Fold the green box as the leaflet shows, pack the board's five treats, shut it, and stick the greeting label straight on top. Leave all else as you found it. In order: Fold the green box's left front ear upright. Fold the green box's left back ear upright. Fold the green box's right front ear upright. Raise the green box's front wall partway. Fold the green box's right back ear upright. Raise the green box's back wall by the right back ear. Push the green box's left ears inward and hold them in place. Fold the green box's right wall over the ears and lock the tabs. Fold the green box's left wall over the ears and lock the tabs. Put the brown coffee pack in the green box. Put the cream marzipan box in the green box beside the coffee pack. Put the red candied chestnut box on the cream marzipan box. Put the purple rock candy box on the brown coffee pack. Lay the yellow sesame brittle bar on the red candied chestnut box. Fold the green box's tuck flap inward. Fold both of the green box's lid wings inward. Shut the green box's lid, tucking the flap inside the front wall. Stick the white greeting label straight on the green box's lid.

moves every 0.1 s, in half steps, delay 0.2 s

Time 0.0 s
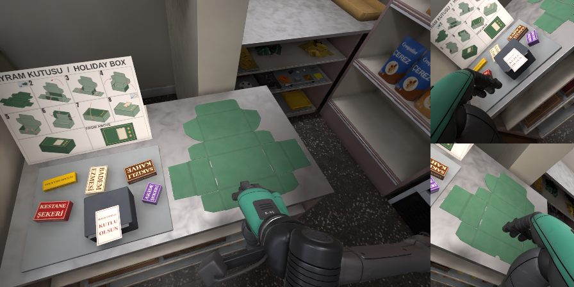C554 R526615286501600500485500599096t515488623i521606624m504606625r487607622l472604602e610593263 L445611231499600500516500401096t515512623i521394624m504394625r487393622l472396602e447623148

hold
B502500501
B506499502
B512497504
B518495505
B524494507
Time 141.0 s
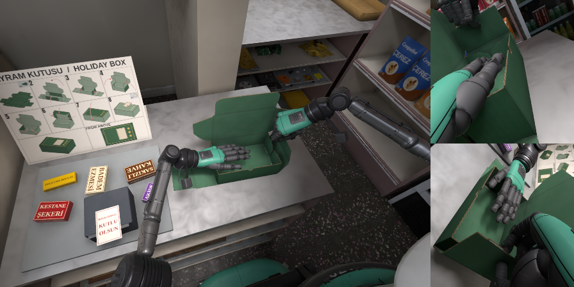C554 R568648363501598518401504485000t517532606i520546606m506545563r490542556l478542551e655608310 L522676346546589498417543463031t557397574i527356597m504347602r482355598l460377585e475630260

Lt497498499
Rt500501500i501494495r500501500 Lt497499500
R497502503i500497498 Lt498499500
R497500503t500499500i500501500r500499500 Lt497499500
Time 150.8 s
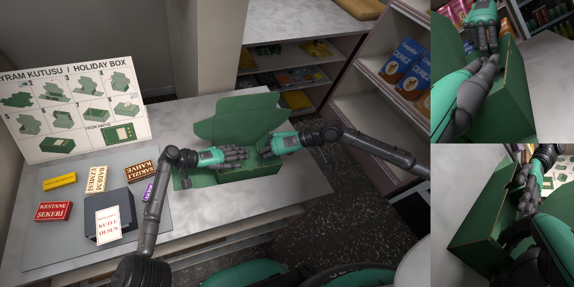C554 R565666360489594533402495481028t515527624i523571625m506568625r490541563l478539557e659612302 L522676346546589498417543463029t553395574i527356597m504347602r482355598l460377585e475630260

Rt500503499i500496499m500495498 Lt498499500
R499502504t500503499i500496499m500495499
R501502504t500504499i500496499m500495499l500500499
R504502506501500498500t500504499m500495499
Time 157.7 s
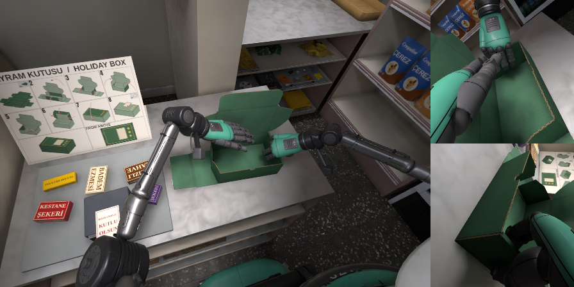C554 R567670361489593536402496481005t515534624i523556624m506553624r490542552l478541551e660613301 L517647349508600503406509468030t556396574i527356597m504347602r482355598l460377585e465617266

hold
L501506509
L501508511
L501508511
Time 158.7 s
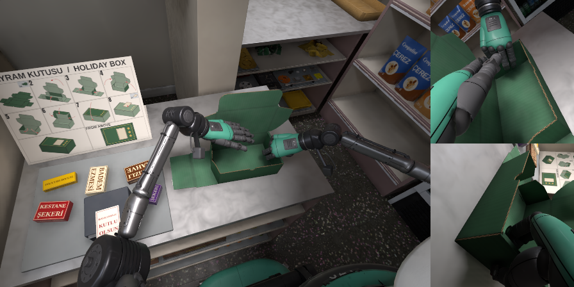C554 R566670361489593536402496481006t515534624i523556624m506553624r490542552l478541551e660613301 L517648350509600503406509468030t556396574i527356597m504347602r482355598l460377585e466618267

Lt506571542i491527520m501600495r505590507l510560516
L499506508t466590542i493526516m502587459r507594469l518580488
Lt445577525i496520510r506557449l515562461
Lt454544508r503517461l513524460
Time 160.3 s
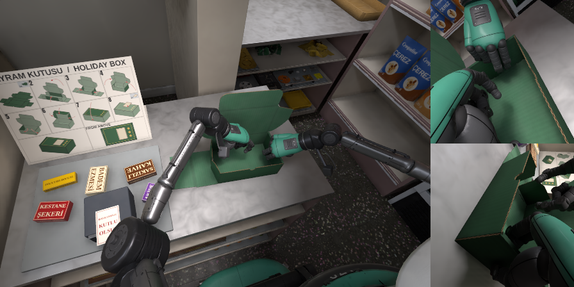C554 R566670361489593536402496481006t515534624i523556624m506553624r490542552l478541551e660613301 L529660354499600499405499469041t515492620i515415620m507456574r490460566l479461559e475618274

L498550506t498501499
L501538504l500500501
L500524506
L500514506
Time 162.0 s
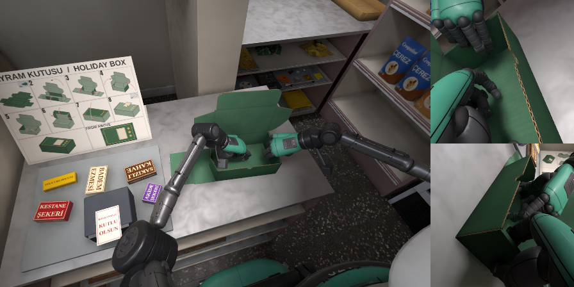C554 R566669362490592537402497481001t516537623i522553623m509553624r490543555l478541552e660613301 L529673355499600499405499469043t515493618i515414619m507456574r490460566l478461560e477621273

R514502503 L511500504
R514502503 L511500504
R509502503 L509500503
Rt502524490i499492497m496487493l500501499
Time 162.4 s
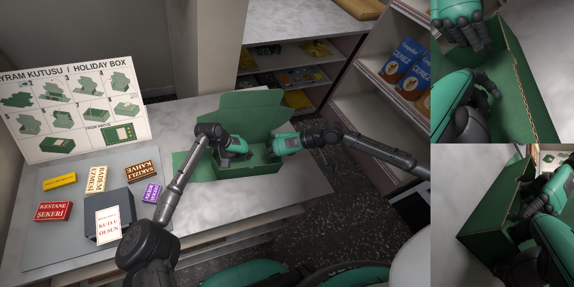C554 R568669362490592537402497481001t516537623i522553623m509553624r490543555l478541552e661612301 L531673355499600499405499469043t515493618i515414619m507456574r490460566l478461560e479621274

Rt502527487i499491496m496486491
hold
hold
Rt502527488m497486492l501500500
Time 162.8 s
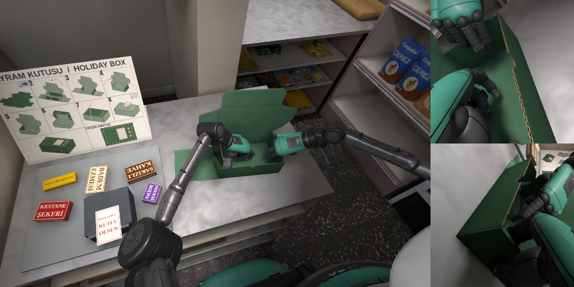C554 R570669363490592537402497481001t516537623i523553623m508553624r490543555l477542551e661612301 L532673356499600499405499469043t515493618i515414619m507456574r490460566l478461560e480621274

hold
L501500496
L500498494
hold
L499498497
hold
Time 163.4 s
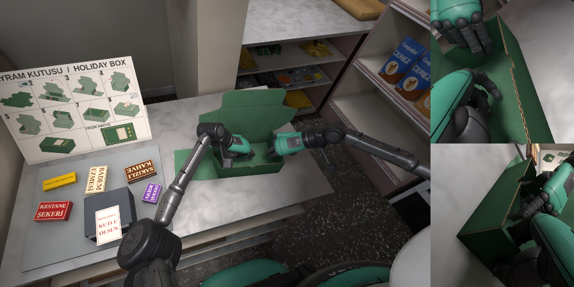C554 R570669363490593537402497481001t516537624i523553623m507553624r490543555l478542551e661612301 L533673355499600499405499469043t515493618i515414619m507456574r490460566l478461560e479622274

hold
R499502502t501521491i498493497m498488493 Lt501498498i500502497
R499504504t500509497i499497499m499495498 Lt501495493i500505493
Rt500499500i500501500m501500500 Lt500495492i500505492
Rt500499500m501501500 Lt500496493i500504493
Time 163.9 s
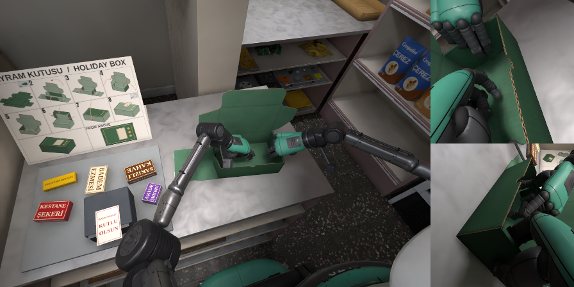C554 R570669363490593537402497481001t516537624i523553623m507553624r490543555l478542551e661612301 L532672355499600499405499469042t515492618i515415619m507456574r490460566l478461560e479622273

Rt500499500i501502500m500502500 Lt500497499i500501500
R500502500t500499500i500502500m500502500 Lt500493500i500507499m500500498r500500498l501500498
R500494500t500496500i500506501m500506500l500500501 L500498500t500499501i500501500m499500500r500499500l501500500
R500484500t499489500i500513501m500513500r500498505l500498504 L500492500t500495499i501505497m500500498r500500499l501500498
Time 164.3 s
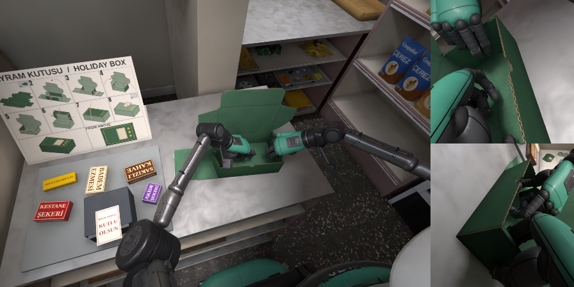C554 R569669363490592537402497481005t516535624i523555624m507554625r490543555l478542551e661612301 L532672355499600499405499469033t515486610i515420610m507456574r490460566l478461560e479622273

R500464500t499484500i501518501m499517500l500499503 L498478499t501492498i501507497m500500497r500500497l500500497
R500446500t499486500i500517501m499517501r500498507l501498505 L498458499t501490498i502510497r500500497l501500497
R500436500i500509500r500500504l500500503 L498424499497500501500t501504497i500495499m500500502r500500502l500500502
R496436499498500499500i500504500r500501503l500500503 L496398501t500508498r500500502l500500502
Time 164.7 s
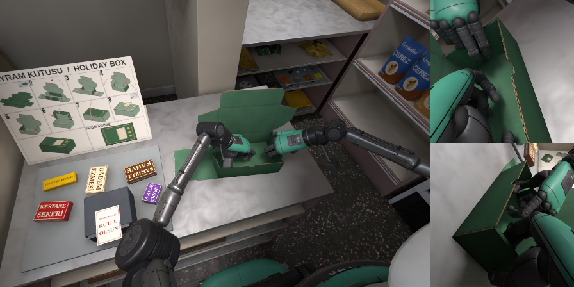C554 R569666363490593536402497481027t515525624i524567625m507566625r490541559l478541554e662611301 L532671355499600499405499469024t515480610i516426609m506456572r490460564l479461558e478621273

R474458496485506495500r500500502l500500502 L476398503500500500500r500500502
R452480492469512492500 L451420503501500498500r500500501l500500501
R436496489461514491500 L413462502501500496500
R435500491461514491500r500499501l501500501 L385500504500500494500
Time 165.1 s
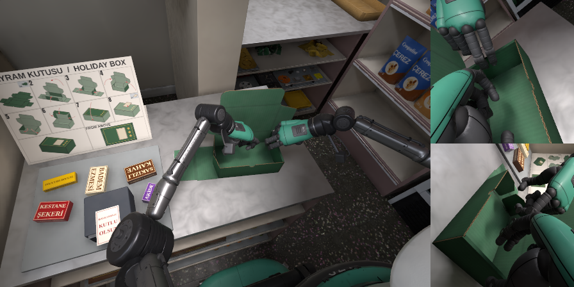C554 R568654363491594533402497483045t515517624i524577625m506577626r490541564l478540557e661608304 L531653355498600499405498469030t516484607i516422608m506456574r490460565l479461559e475616276

R442516491465514492500 L370520505500500494500
R454534493470512494500 L370522505502500494500e463488477
R475558494482508496500l500499501 L372522504502500494500e468484483
R491566497 L376526505502500494500
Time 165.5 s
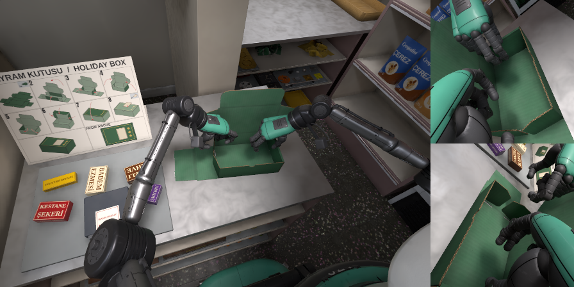C554 R555655360499600507400500493046t515516624i524577625m506577626r490540565l479540559e647612312 L510650356502600500405502469031t516484607i516422608m506456574r490460566l479461560e467614271

R500548500 L399552504501500496500
R500520500 L432574502
L466558499
L490524499
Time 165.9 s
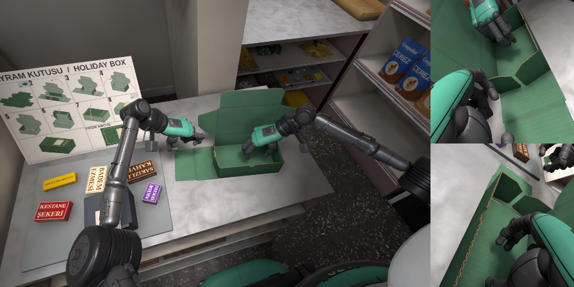C554 R552667359501600499400501497046t515516624i524577625m506577626r490540566l479539560e641616312 L484658356507600501405507469031t516484607i516422608m506456574r490460566l479461560e463612270

hold
hold
L500500500
hold
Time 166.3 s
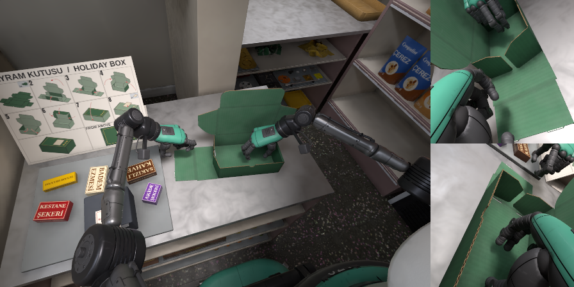C554 R552667359501600500400501497046t515516624i524577625m506577626r490540566l479539560e641616312 L481664356506600501405506469031t516484607i516422608m506456574r490460566l479461560e464612270

R501498498
R503496497
hold
hold
hold
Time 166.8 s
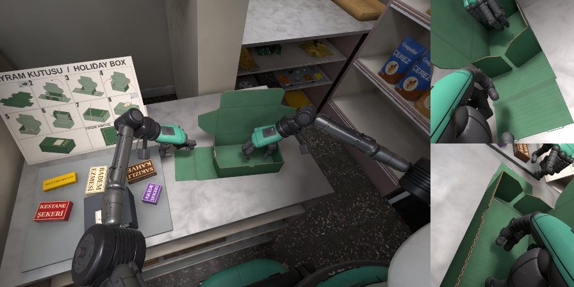C554 R553666359501600500400501497046t515516624i524577625m506577626r490540566l479539560e642616312 L481664356506600501405506469031t516484607i516422608m506456574r490460566l479461560e464612270

R498510499500498500500 L498514499
R496518501 L498528499
R496522501502498501500 L499538497
R498518499 L501534498
R500516500 L499530497
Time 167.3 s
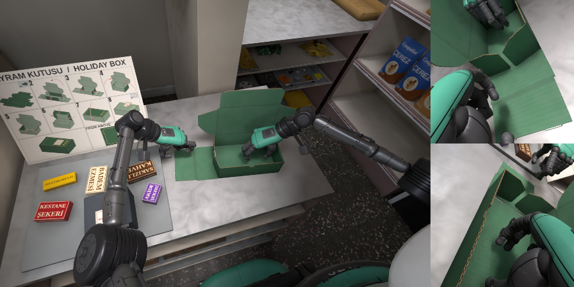C554 R552669359501600500400501496046t515516624i524577625m506577626r490540566l479539560e641617312 L481667356506600501405506469031t516484607i516422608m506456574r490460566l479461560e465613270

R500512500 L500524500
R500508500 L498522499
L500518500
L500510500
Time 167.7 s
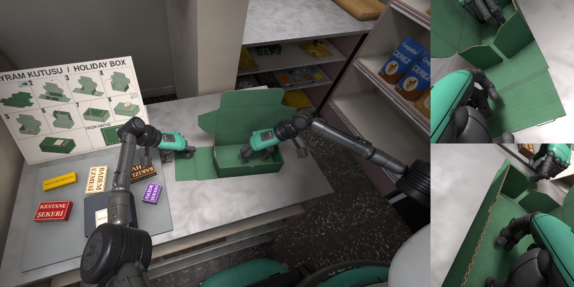C554 R552672359501600501400501496046t515516624i524577625m506577626r490540566l479539560e641618311 L481673356506600501405506469031t516484607i516422608m506456574r490460566l479461560e467614271

hold
hold
hold
hold
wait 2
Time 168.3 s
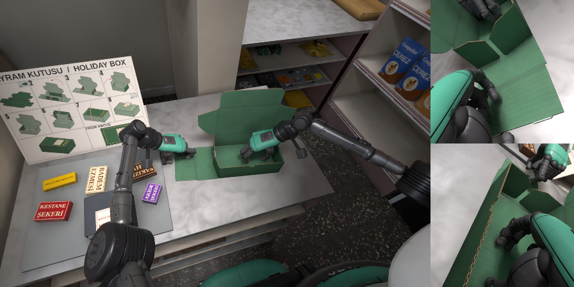C554 R552672359501600501400501496046t515516624i524577625m506577626r490540566l479539560e641618311 L481675356506600501405506469031t516484607i516422608m506456574r490460566l479461560e468615271

hold
R500502500
R500508500
R500512500
R500514500
R503518499m500501500 L500498500
R503524499
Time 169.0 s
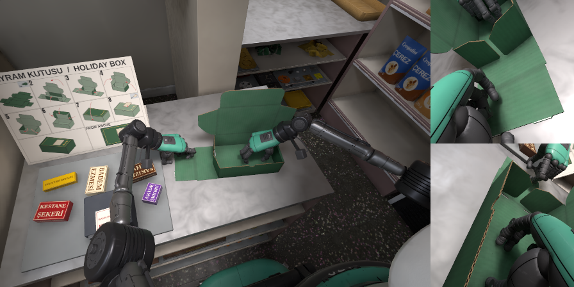C554 R552673359501600501400501496046t515516624i524577625m506577625r490540566l479539560e640619311 L481675356506600501405506469031t516484607i516422608m506456574r490460566l479461560e467615271

R503526499498500499500
Rt500501501
hold
Ri499501501m500502501
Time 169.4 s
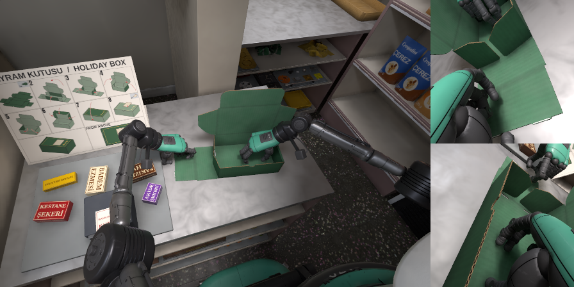C554 R552673359501600501400501496046t515515624i524577625m506576625r490540566l479539560e640619311 L481675355506600501405506469031t516484607i516422608m506456574r490460566l479461560e467615271

hold
R504528499t500502501m500502501 L501504503501502498500
R504530499 L502506501501506498500
R504532499m500502501 L503510499501508498500
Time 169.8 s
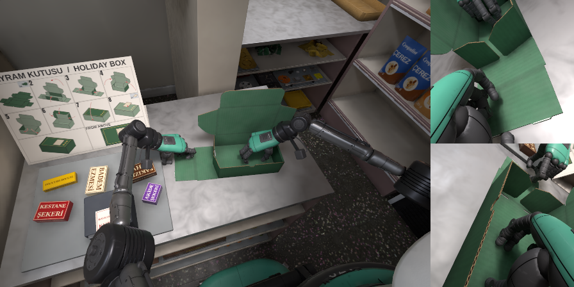C554 R551673359501600501400501496046t515515624i524576625m506577625r490540566l479539560e640619311 L481675355506600501405506469031t516484607i516422608m506456574r490460566l479461560e467615271

Rm500502500 L502510501502508501500
Ri500502500 L501510503500506500500
Rt501503500 L499510504
Ri500503500m500502500 L499508504
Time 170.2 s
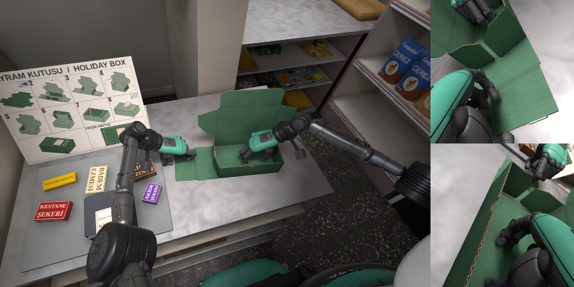C554 R551673359501600501400501496047t515515625i524576625m506578625r490540566l479539560e639619311 L481677354507600502404507475031t516484607i516422608m506456574r490460566l479461560e469615272

L501508504
L499502504
Rm500500501
Ri499503501
hold
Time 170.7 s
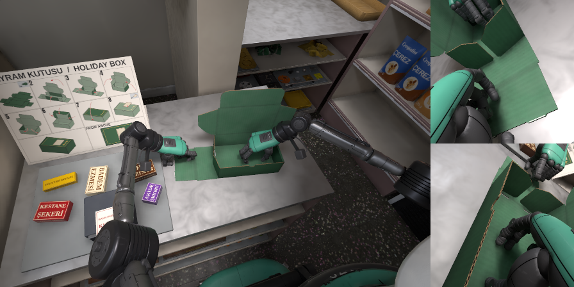C554 R552673359501600501400501496047t515516625i524577625m506579625r490540566l479539560e639619311 L481677355507600502403507475031t516485607i516422608m506456574r490460566l479461560e469615273

hold
Rt501504500
L503504505
L507506504
